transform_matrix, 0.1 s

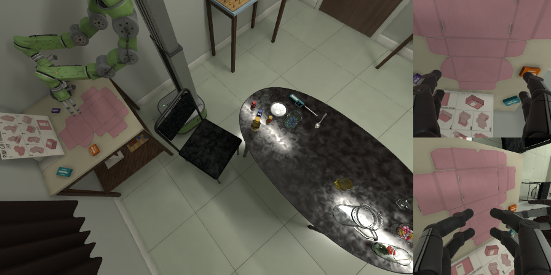R 614 -200 249, 0 56 -83, 0 83 56, 26, tips 18 -21 147, 18 21 146, -18 21 146, -18 -21 146. L 658 0 208, 31 4 -95, -12 99 0, 126, tips 18 74 147, 18 -74 147, -18 -74 147, -18 74 147. Base. Camera 209 1085 1092, -12 -34 -93, -79 60 -13
right matrix: -1.000 -0.002 0.001 0.614 -0.001 0.829 0.560 -0.200 -0.002 0.560 -0.829 0.249; gripper: 0.026; thumb: 0.018 -0.021 0.147; index: 0.018 0.021 0.146; middle: -0.018 0.021 0.146; ring: -0.018 -0.021 0.146
left matrix: -0.944 -0.119 0.309 0.658 -0.113 0.993 0.038 0.000 -0.311 0.001 -0.950 0.208; gripper: 0.126; thumb: 0.018 0.074 0.147; index: 0.018 -0.074 0.147; middle: -0.018 -0.074 0.147; ring: -0.018 0.074 0.147
base: 0.000 0.000 0.000

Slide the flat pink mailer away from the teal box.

right matrix: -1.000 -0.002 0.000 0.614 -0.002 0.829 0.559 -0.200 -0.002 0.559 -0.829 0.249; index: 0.018 0.021 0.147; middle: -0.018 0.021 0.147
left matrix: -0.944 -0.119 0.308 0.659 -0.113 0.993 0.038 -0.001 -0.311 0.001 -0.950 0.208
